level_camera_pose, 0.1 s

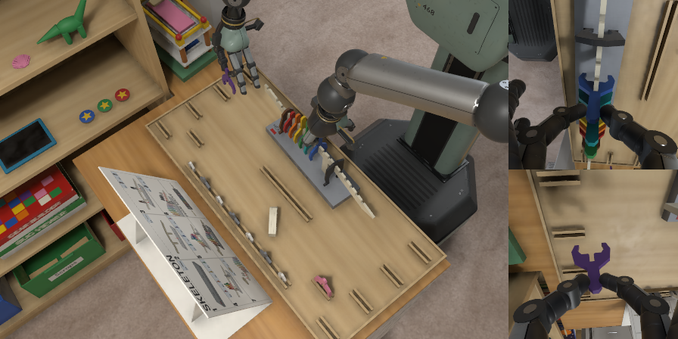R -128 1102 895, -18 97 -19, 64 -4 -77, 8, tips 0 -12 144, 23 96 135, 0 14 146, -23 96 134. L 106 1093 669, -6 98 18, -83 5 -56, 12, tips 0 16 144, 23 -77 145, 0 -14 146, -23 -78 145. Base. Camera 1258, -5 88 47, 100 5 0
R468776474482597481564496423008t500500500i500500500m500500500r500500500 L527773417494598518417505444012t500500500i500500500m500500500r500500500 B500500500

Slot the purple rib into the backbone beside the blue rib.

R477765465486597478575496434000t500511495i500493505m500482493r500493505 L527773417494598518417505444016t500504500i500498499m500497500r500498499
